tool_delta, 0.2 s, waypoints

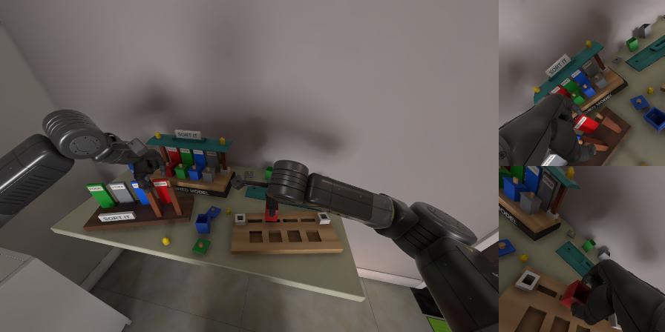R 70 406 348, 0 100 1, 11 -1 99, 21, tips 15 22 124, 15 70 126, 6 45 63, -10 42 57, -22 41 51. L -282 325 381, 0 100 0, -18 0 -98, 40, tips 15 -10 124, 15 -85 125, 7 -44 74, -10 -40 66, -22 -39 59. Base. Camera 498, 0 58 81, 100 0 0

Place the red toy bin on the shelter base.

R531456505500500490485t501512498i501488498m500500500r500500500l500501499 L500500500t500500500i500501499m500500499r500500500l500500499 B500500500
